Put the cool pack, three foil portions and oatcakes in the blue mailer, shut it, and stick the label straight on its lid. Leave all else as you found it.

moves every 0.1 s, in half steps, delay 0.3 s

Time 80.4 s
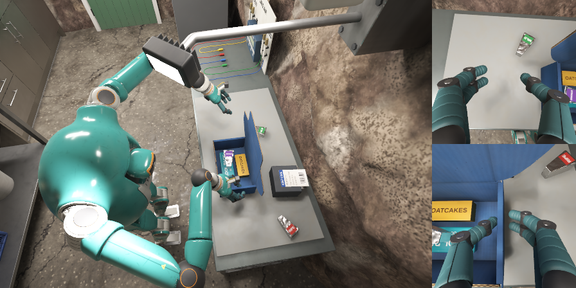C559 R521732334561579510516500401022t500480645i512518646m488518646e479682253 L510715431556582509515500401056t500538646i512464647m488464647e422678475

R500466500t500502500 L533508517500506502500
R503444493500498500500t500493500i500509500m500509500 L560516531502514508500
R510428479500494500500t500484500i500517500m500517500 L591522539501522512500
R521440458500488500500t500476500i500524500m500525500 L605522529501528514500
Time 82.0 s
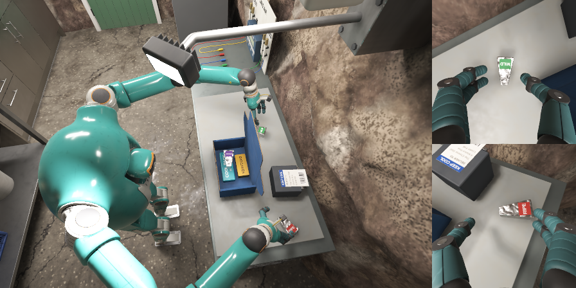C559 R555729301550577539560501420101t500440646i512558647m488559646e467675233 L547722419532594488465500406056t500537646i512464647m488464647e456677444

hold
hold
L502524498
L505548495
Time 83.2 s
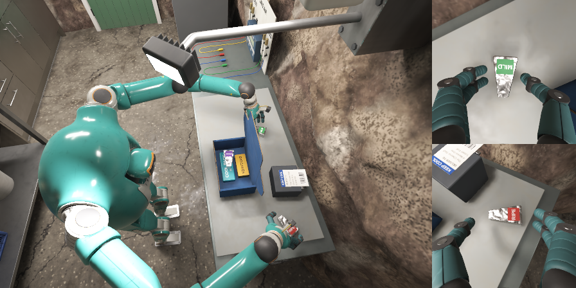C559 R562729297548577542565500424102t500440646i512559647m488559646e469677235 L548740418532594488467500406056t500537646i512464647m488464647e456685442

L500518500t500488500i500512500m500511500
L500504500t500497499i500502499m500503499
Lt500495498i500504499m500503499
Lt500493497i500506498m500504498
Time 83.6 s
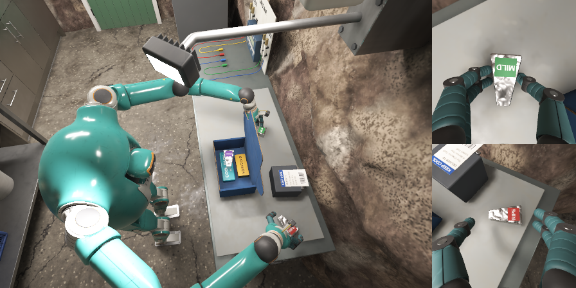C559 R562729297548577542565500424102t500440646i512559647m488559646e469677235 L548746418532594488467500406040t500529646i512472647m488473647e456688440

L500498500
L498480500500498502500t500492498i500508498m500506499
L495460505t500493498m500505499e498488511
L482450520t500495499i500506499m500503500
L462458539
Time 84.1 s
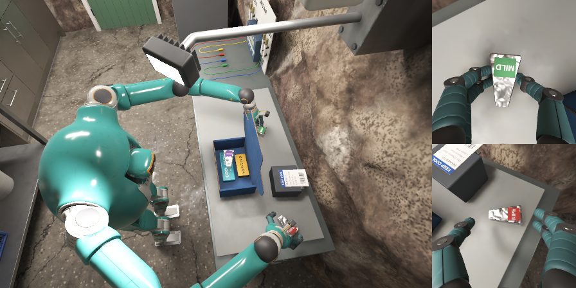C559 R562729297548577542565500424102t500440646i512559647m488559646e469677235 L548747418532594488466500406034t500526645i512473647m488476646e456689440

L440462563500502500500t500494499i500506499m500504499
L422468571t500493498i500507498
L405464544500504500500t500492498i500508498m500505498
L396452503m500505499
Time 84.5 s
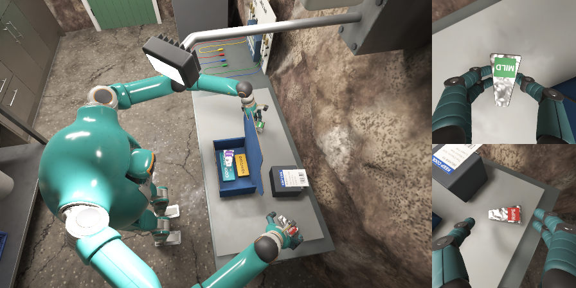C559 R562729297548577542565500424102t500440646i512559647m488559646e469677235 L544738422532594489467500405034t500526645i512473647m488476647e453686447

L402446459500504502500
L414448427498504502500
L435458402498504502500
L454466387500504502500
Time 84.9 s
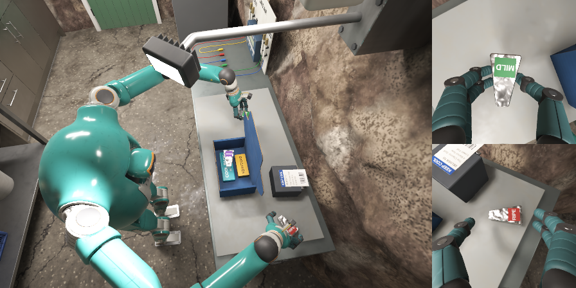C559 R562729297548577542565500424102t500440646i512559647m488559646e469677235 L528731432532594489466500406034t500526645i512474646m488477646e437683465

L470474378
L477478374498504500500
L487484372498504500500
L500492373
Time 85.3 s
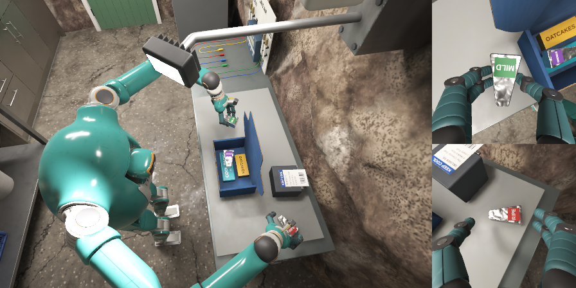C559 R562729297548577542565500424102t500440646i512559647m488559646e469677235 L511721416532594488463500407034t500526645i512474646m488477646e435680467

L514504372498504502500
L525514375e564514401
L531518382500504500500
L531518392
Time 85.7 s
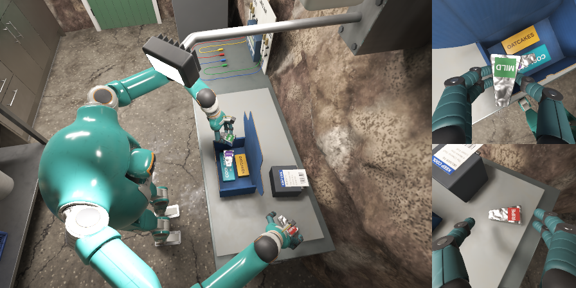C559 R562729297548577542565500424102t500440646i512559647m488559646e469677235 L507717385531594487461500408034t500526645i512474646m488477646e449680454

L524514417
L516510443498502498500
L508504473
L503502493
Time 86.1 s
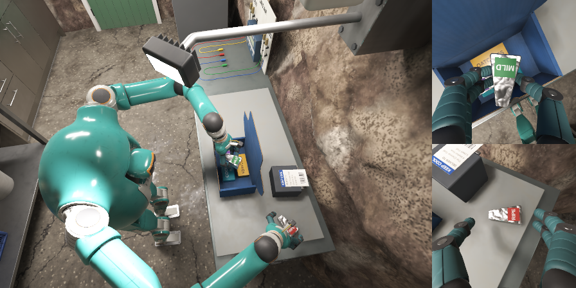C559 R562729297548577542565500424102t500440646i512559647m488559646e469677235 L513721360530594486459500409034t500526645i512474646m488477646e461681433

hold
hold
L503522497500498500500
L506544492500496500500
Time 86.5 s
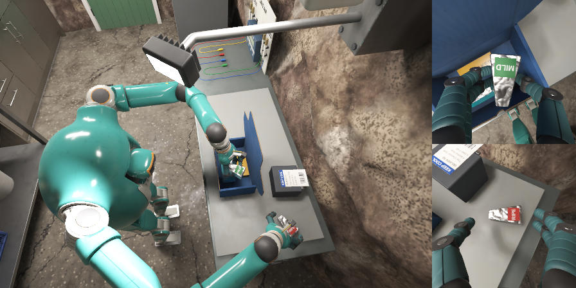C559 R562729297548577542565500424102t500440646i512559647m488559646e469677235 L515722352530594485458499409034t500526645i512474646m488477646e463682426

L506550492
L505542495500498500500
L502538498
L500536500t500494499i500506499m500504499
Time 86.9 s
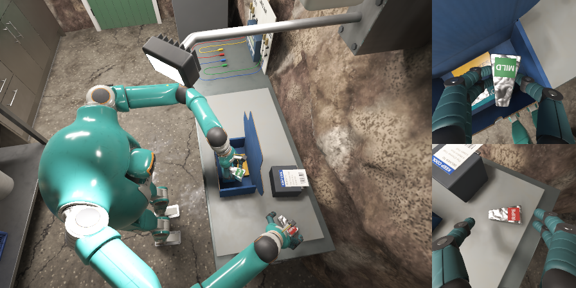C559 R562729297548577542565500424102t500440646i512559647m488559646e469677235 L516728351530594486459499409034t500526645i512474646m488477646e463684425

L500532502t500498500i500502500m500501500
L500528500t500501500i500499500m500499500
L500516500t500502500i500498500m500498500
Lt500503500i500497500m500496500
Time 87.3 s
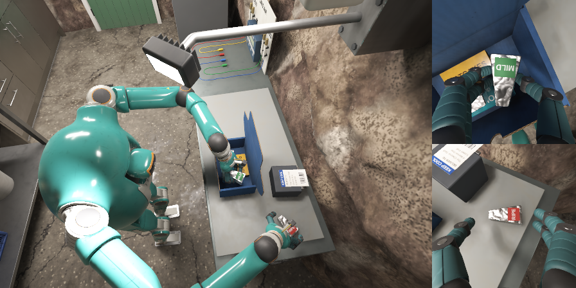C559 R562729297548577542565500424102t500440646i512559647m488559646e469677235 L517736350531594486460499408034t500526645i512474647m488477646e463688424

Lt500504500i500496500m500495500
Lt500506500i500495500m500493500
Lm500494500
Li500498500
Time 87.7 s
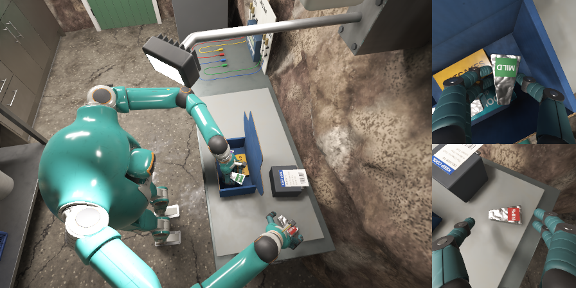C559 R562729297548577542565500424102t500440646i512559647m488559646e469677235 L516739350531594486460499408038t500529646i512472647m488475647e462690424

Lt500501500
hold
hold
hold
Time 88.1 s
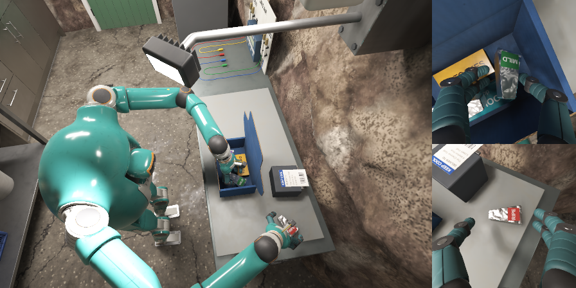C559 R562729297548577542565500424102t500440646i512559647m488559646e469677235 L516739350531594486460499408049t500534646i512467647m488468647e462690424

hold
R508518506502504500500
R516536515502506500500
R516544517500506500500
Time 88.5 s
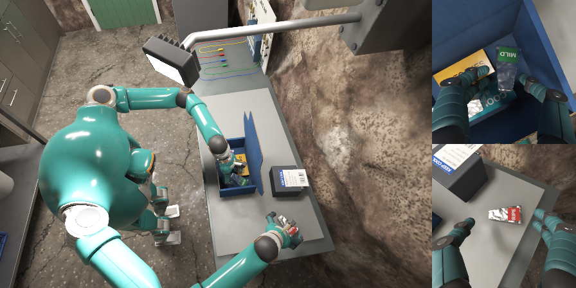C559 R562729297548577542565500424102t500440646i512559647m488559646e469677235 L516739350531594486460499408050t500534646i512467647m488467647e462690424

R515534513
R512532508 L500500500
R510532506t500505500i500497500m500495500
R508530506t500512500i500489500m500488500
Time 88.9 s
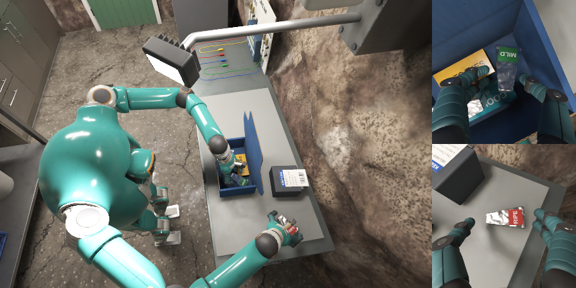C559 R565735299550577541563501422102t500440646i512559647m488559646e471680238 L516739350531594486460499408050t500534646i512467647m488467647e462690424

R508528506t500512500m500487500
R505518505i500489500m500487500
Rt500505500i500490500m500500501
Rt500495500i500499500m500498500
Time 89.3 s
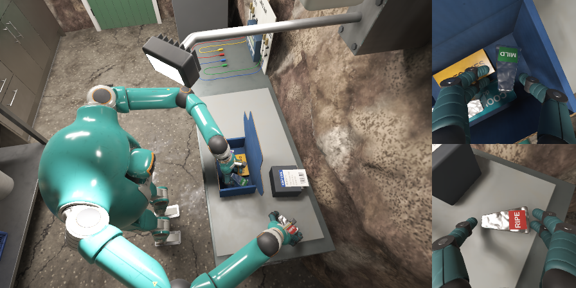C559 R567742301550577540562501422089t500447646i512553647m488552646e473684242 L517739350531594486460499408050t500534646i512467647m488467647e462690424

Rt500499500i500498500m500496500
R498498500t500503501i500496500m500492500 L500498500
R493480495i500495500 L500484500
R484460493500502498500t500509500i500491500m500490500 L500466500
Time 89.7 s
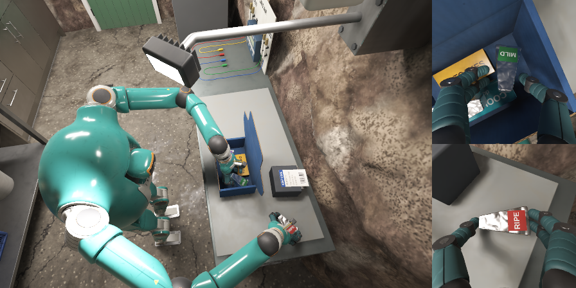C559 R567744301550577540562500422083t500449646i512549647m488549647e473685243 L516739350531594486460499408050t500534646i512467647m488467647e462690424

R469448497t500510500m500490500 L499454504
R449450503500504500500 L496450511t500496500i500504500m500504500e502480508
R426450517500506502500 L498450529500500498500t500490500i500505500m500505500
R405446532500510500500 L497454552499502496500t500495500i500505500m500505500
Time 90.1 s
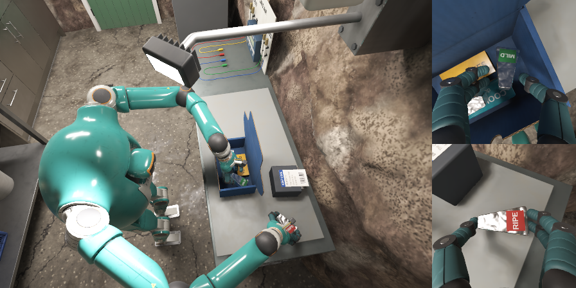C559 R565738301551576540562500421080t500449646i512546647m488546647e472683241 L517734350531594486460499408050t500534646i512467647m488467647e463688424

R393444545500512500500 L499466576499504494500t500495500i500505500m500505500
R395444553500516502500 L498480589497506495500t500496500i500505500m500505500
R402448565500518502500 L496488591497506495500t500498500i500501500m500501500
R411450580500520500500 L494488590496506493500t500495499i500503499m500503499
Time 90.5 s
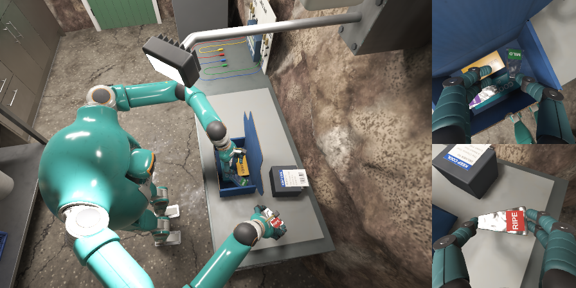C559 R551729304553576537558500419078t500449646i512545647m488545647e466674231 L516725357532594485460500409039t500528646i512471647m488471647e462684430

R423458595500520500500 L485486588494508491500t500499500i500502500m500502500
R434464607500520502500e565498586 L477484587493510489500t500497499i500503499m500503499
R450478616500520502500e573502613 L468482585493510487500t500494498i500505499m500505499
R467490624500518500500e569508632 L461480583493512485500t500501500i500501500m500501500
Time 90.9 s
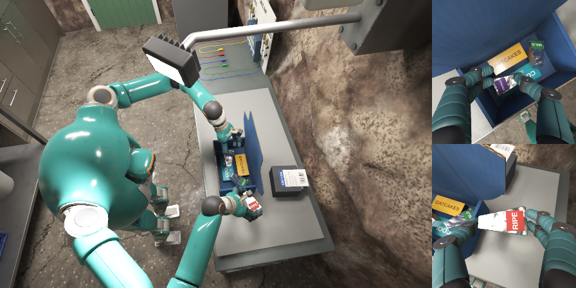C559 R529717317557576530547500412078t500449646i512545647m488545647e466670231 L515721376536591482456499410033t500525646i512475647m488475647e453683447

R484506627500514500500 L454484578490514484500t500502501
R494512627500512500500 L455482574490514482500
R503524620500510500500 L471490570492514483500
R507524613 L488494564493512487500
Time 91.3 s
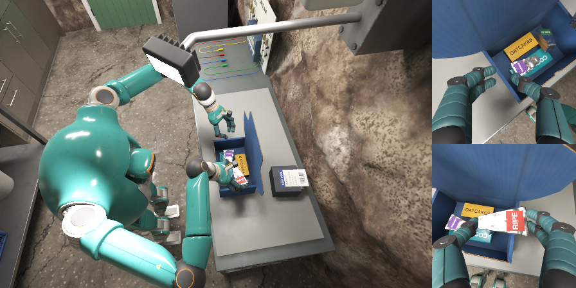C559 R518713345561577521533500405078t500449646i512545647m488545647e480671254 L508717396544586472447499415026t500521644i512478646m488478646e437683465

R507520587500502500500 L499498549494508491500
R507514558500502500500 L504498534496504493500
R504508526 L504498516
L501500504
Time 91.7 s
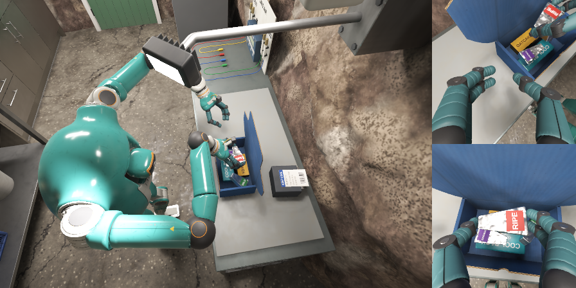C559 R518717367562577517527500404078t500449646i512545647m488545647e486674282 L503715409549579463440500420029t500524646i512478646m488478646e417680477

hold
R500500500502500500500
hold
hold
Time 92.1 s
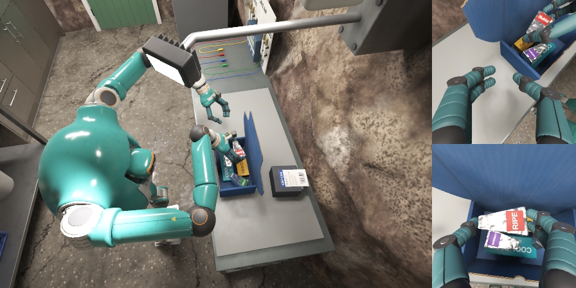C559 R519719375562577516526499403078t500449646i512545647m488545647e486675291 L503714413551577461439501421029t500524646i512478646m488478646e412680479

R501500494500510500500
R502506489500520500500
R509526494500518500500
R513546501500512500500
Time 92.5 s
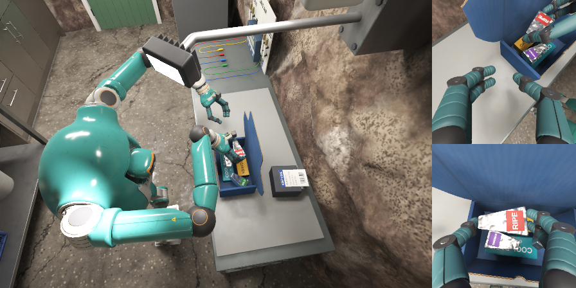C559 R519719375562577516525500403078t500449646i512545647m488545647e486676291 L503714413551577461439501421029t500524646i512478646m488478646e413680479

R512550506
R508544506 L500500500
R503538503
R502534500t500507500i500495500m500494500
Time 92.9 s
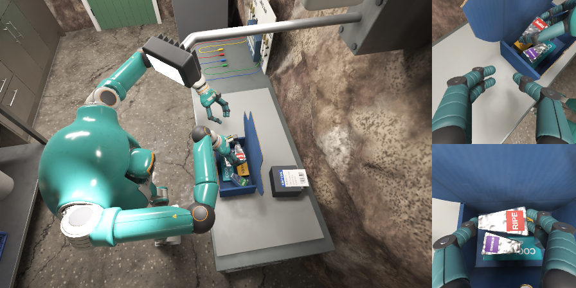C559 R521724374563577509514500401078t500449646i512545647m488545647e486679294 L503714413551577461439501421029t500524646i512478646m488478646e413680479

R500532500t500502500i500498500m500498500
R500528500t500499500i500501500m500501500
R500518500t500498500i500502500m500502500
Rt500497500i500504500m500503500
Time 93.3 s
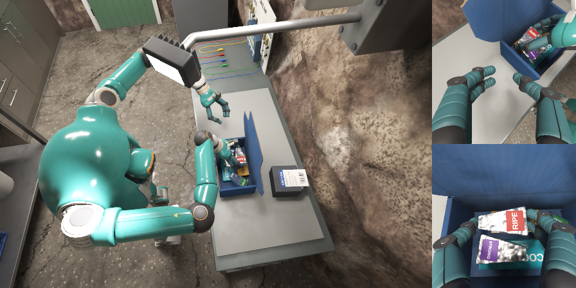C559 R522733375564577509513500401078t500449646i512545647m488545647e485683295 L503714413551577461439501421029t500524646i512478646m488478646e413680479

Rt500496500i500504500m500504500
Rt500494500i500508500m500509500
Rt500497500
hold
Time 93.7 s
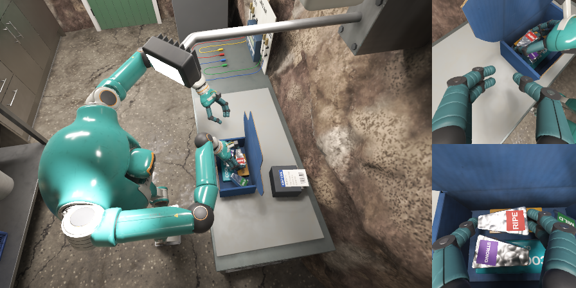C559 R522737375564577509513500401083t500447646i512547647m488547647e484685295 L503714413551577461439501421029t500524646i512478646m488478646e413680479

hold
R500480500
R498460498
R492446494
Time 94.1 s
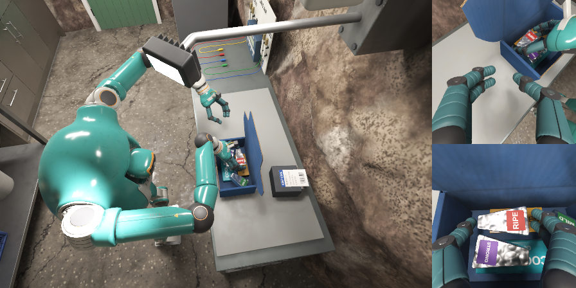C559 R522737375564577509514500401095t500443646i512555647m488555647e484685295 L503714413551577461439501421029t500524646i512478646m488478646e413680479

R484440485t500505500i500497500m500497500
R473442461t500513500i500489500m500489500
R463452437
R462462424i500489500m500489500
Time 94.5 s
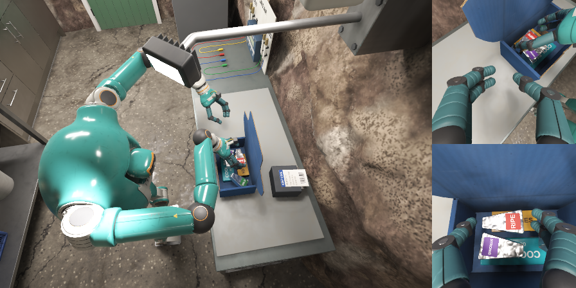C559 R521730374564577509514500401095t500443646i512555647m488555647e485681294 L503714413551577461439501421029t500524646i512478646m488478646e413680479

R466470430t500504500i500489500m500489500
R473480447t500503500i500489500m500488500
R481488463t500504500i500488500m500488500
R492494481t500506500i500488500m500488500
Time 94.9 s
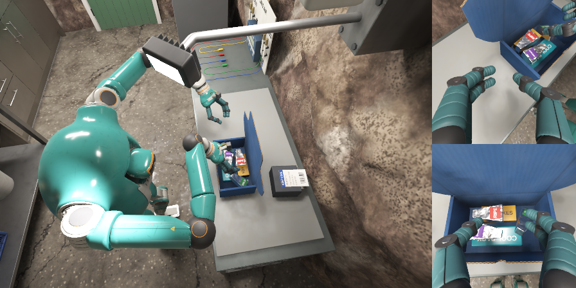C559 R513718361564576509514501401072t500455646i512544647m488544647e486676283 L503714413551577461439501421029t500524646i512478646m488478646e412680479

Rt500511500i500488500m500488500
Rt500511499i500494499m500494499
Rt500512499i500494499m500494499
Rt500502499m500497499
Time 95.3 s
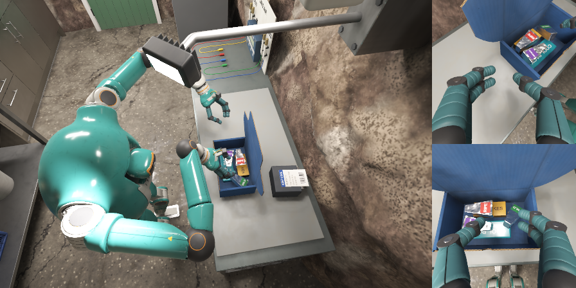C559 R510715354564576509514500401054t500460646i512530647m488531647e486674275 L503714413551577461439501421029t500524646i512478646m488478646e412680479

Rt500501500i500499500m500499500 B498501500
Rt500505500i500499500m500499500 B488503498
Rt500504500 B474507495
Rt500505500 B460511493
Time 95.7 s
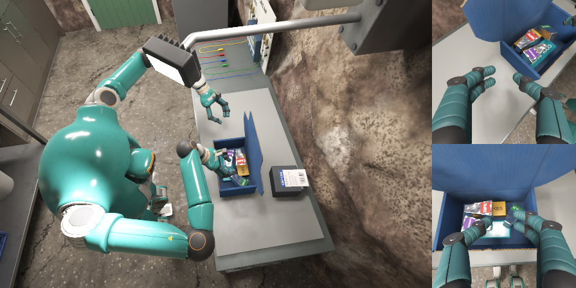C559 R510716354564577509514500401037t500470645i512524646m488524646e486674275 L503714413551577461439501421029t500524646i512478646m488478646e413680479

Rt500501500i500498500m500499500 B450514491
Ri500500501m500500501 B448515491
Rt500501500i500499500m500499500 B454513492
Ri500501500 B465510494
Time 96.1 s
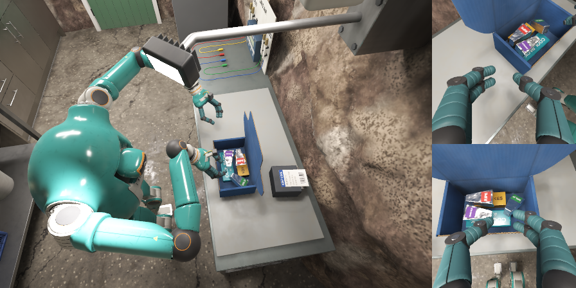C559 R501716354563577508512500401033t500474645i512523646m488524646e475674275 L495715413550577461438501422029t500524646i512478646m488478646e404680480

B481505496
Rt500501500
hold
hold
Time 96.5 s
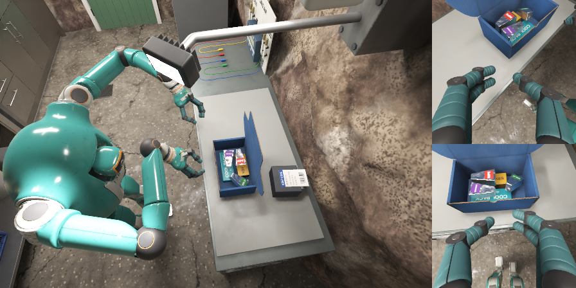C559 R478715354564576507510500400031t500475645i512523647m488523646e453674275 L473714413550576459436501423029t500524646i512478646m488478646e387680482

hold
hold
hold
hold
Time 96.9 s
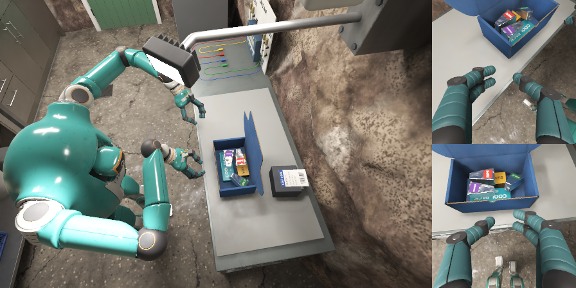C559 R479716353564577506510500400030t500476645i512523647m488523646e451674275 L475715413550577459436501423029t500524646i512478646m488478646e386680482

hold
hold
hold
R522494489502490498500 L515496503500502498500
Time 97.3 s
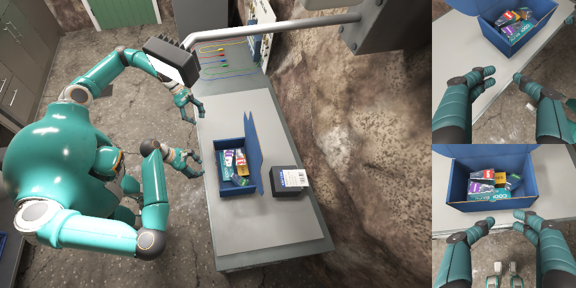C559 R479716353564577507510500400030t500476645i512523647m488523646e451674275 L474714413550577459436501423029t500524646i512478646m488478646e386680482

R548488475502480498500 L534494507498504498500
R571482453503470497500 L556490510495508497500
R586478437505460495500 L571488515495510495500
R591478422505454495500 L582484516495510495500
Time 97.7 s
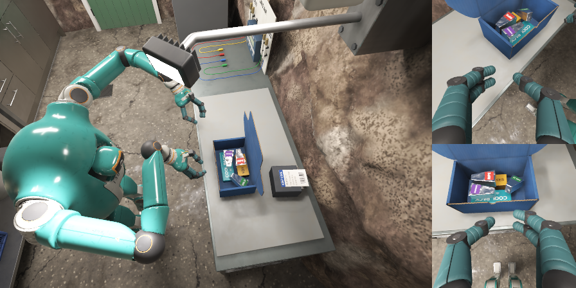C559 R482715352564576510515501401030t500476645i512523647m488523646e451674273 L476714414550576459435501424029t500524646i512478646m488478646e387680482

R589480414505452495500 L586484517494510493500
R581482416505454495500 L584484518494510493500
R576484419505456493500e458482440 L580486519493510495500
R572486428505458493500e473488463 L575486516495508495500
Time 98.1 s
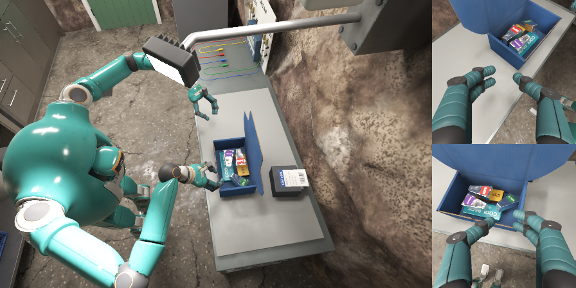C559 R500710338561574530542502409030t500476645i512523647m488523646e444671252 L492711416549573452430500429029t500524646i512478646m488478646e395683477

R570488437505460493500 L569488515495506495500
R572490445503460495500 L565490514495506495500
R568486458503464493500 L556488514497506495500
R563490471503468495500 L548492512497506497500
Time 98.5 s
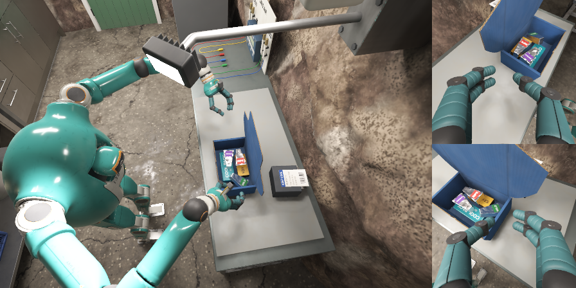C559 R516707322551570551569503427030t500476645i512523647m488523646e435667239 L509708419547569445425499434029t500524646i512478646m488478646e408685468

R562492476503470495500 L541494509497504497500
R558490483503472495500 L537494508497504497500
R551492488501478496500 L530494507
R539494493501484496500 L524496505500502498500
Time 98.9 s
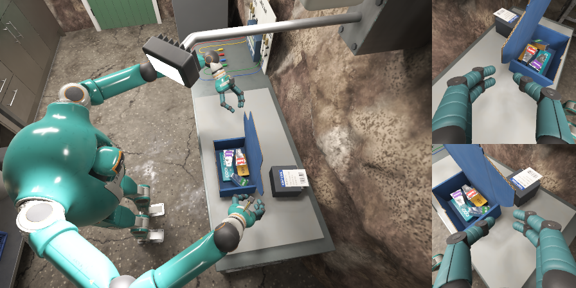C559 R530704314539567564585502447030t500476645i512523647m488523646e439673244 L520706422546566441421499438029t500524646i512478646m488478646e419683458

R520498496
R505502497500498498500
hold
hold
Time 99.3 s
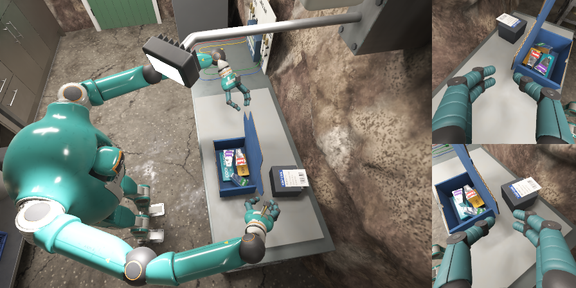C559 R539703312530564571592501461030t500476645i512523647m488523646e447673261 L526705423546564439420500440029t500524646i512478646m488478646e425678450

R503498512 L498506482500498500500
R502496528t500503500i500496500m500497500 L495510462500496500500t500495500i500503500m500503500
R498496544498500500500t500504500i500495500m500496500 L497508451i500504500m500504500
R495498548t500504500m500496500 L503502450t500495500
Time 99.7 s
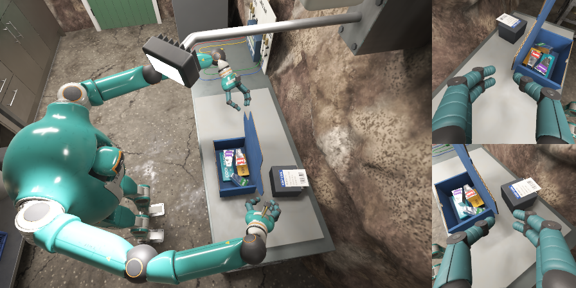C559 R540703312530564571592500461030t500476645i512523647m488523646e448673262 L526705423546564439420500440029t500524646i512478646m488478646e426678450

R494500546t500504500i500495500m500496500 L506500454498500500500t500495500i500504500m500504500
R496500536t500504500i500495500m500496500 L506500462t500495500i500504500m500504500
R497500523t500504500i500495500m500496500 L503500477t500495500i500504501m500504501
R499500513t500504500i500495500m500496500 L501500487t500495500i500504500m500499500
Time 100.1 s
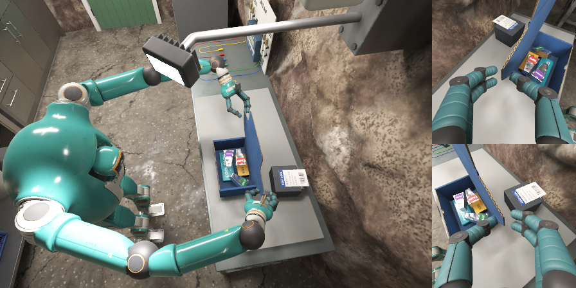C559 R539702320530565570592500461023t500479645i512520647m488520646e449673264 L526706414547564440421500439022t500520646i512481646m488481646e424681451

Rt500504500i500495500m500496500 Lt500495500i500505500
R500500502t500504500i500495500m500496500 Lt500495500i500506500
Rt500504500i500495500m500496500 L500500498t500495500i500505500
Rt500504500i500495500m500495500 Lt500495500i500505500
